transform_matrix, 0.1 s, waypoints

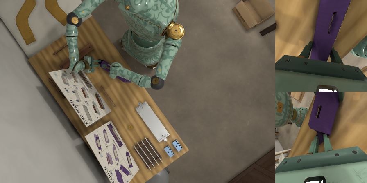R 502 -80 49, -57 29 -77, 78 49 -39, 17. L 477 57 24, 2 -13 -99, -100 -10 -1, 55. Base. Camera 559 317 1528, -5 -3 -100, -62 78 1
right matrix: -0.267 0.778 -0.570 0.502 0.820 0.493 0.289 -0.080 0.506 -0.390 -0.769 0.049; gripper: 0.017
left matrix: 0.098 -0.995 0.020 0.477 -0.986 -0.100 -0.130 0.057 0.132 -0.007 -0.991 0.024; gripper: 0.055
base: 0.000 0.000 0.000

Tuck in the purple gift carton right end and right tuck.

right matrix: -0.267 0.781 -0.564 0.503 0.821 0.491 0.291 -0.096 0.504 -0.386 -0.773 0.052; gripper: 0.018
left matrix: 0.093 -0.996 0.019 0.478 -0.987 -0.094 -0.130 0.057 0.131 -0.007 -0.991 0.025; gripper: 0.040
